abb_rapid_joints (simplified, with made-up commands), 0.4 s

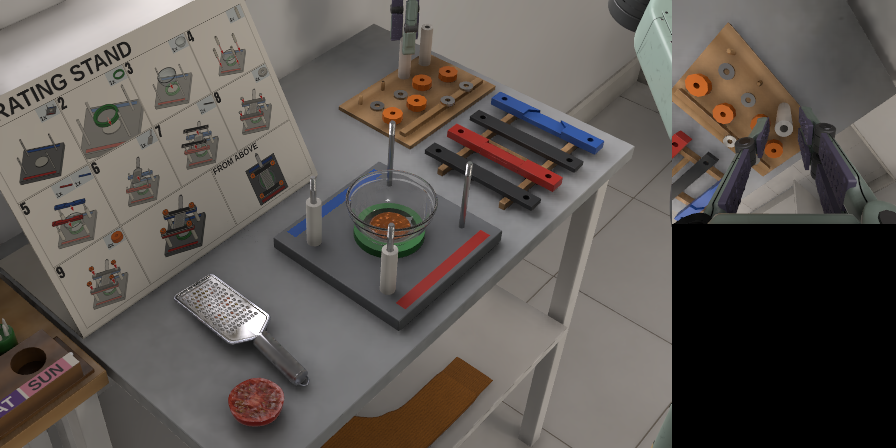R joints 34 100 -84 68 -83 100 -30, 848 8 84, -1 0 -100, 91 -42 0, 33. Torso joints 583. Base. Camera -204 772 882, 63 -38 -68, -51 -86 0
MoveAbsJ [33.8,99.9,-83.8,68.0,-83.0,99.7,-29.8], v10, fine, tool0;
g_MoveTo 33.5;
Set_torso [583.2];
Set_base [0.0,0.0,0.0];

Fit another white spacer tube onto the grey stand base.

MoveAbsJ [34.1,99.2,-84.3,68.8,-83.4,98.9,-29.5], v30, fine, tool0;
Set_base [-0.2,0.2,0.0];
